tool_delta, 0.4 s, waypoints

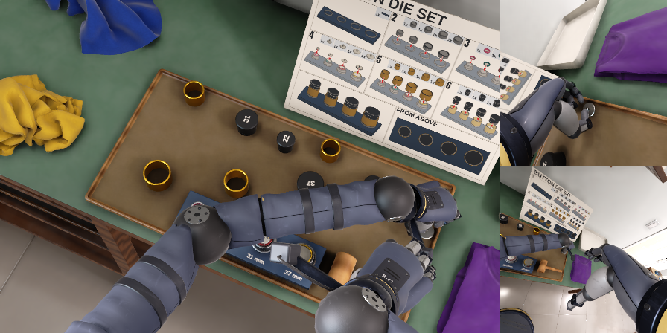R 155 925 244, 0 100 0, 65 0 76, 96, tips 15 -12 123, 21 106 124, 4 106 125, -13 107 122, -28 104 102. L 326 1302 455, 0 100 0, -95 0 -32, 7, tips 18 -31 106, 18 -62 108, 7 -44 74, -10 -40 66, -21 -39 59. Camera 1321, 0 91 41, 100 0 0

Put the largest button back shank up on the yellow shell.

R500500500 L499501509500500500493t500495500i501509500m500500500r500500500l500500500
